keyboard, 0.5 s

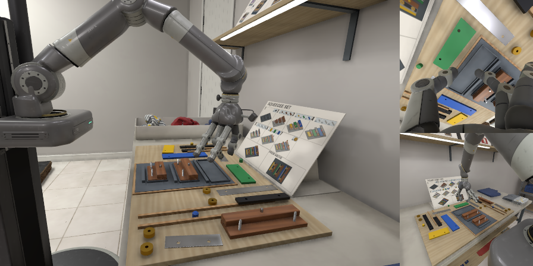R 103 239 737, -1 100 0, -67 -1 -74, 38, tips 0 -31 175, 30 124 158, 0 30 178, -30 124 158. Base. Camera 341, 1 23 97, 100 -4 0

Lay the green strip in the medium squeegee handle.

> d41 f4 w5 e26
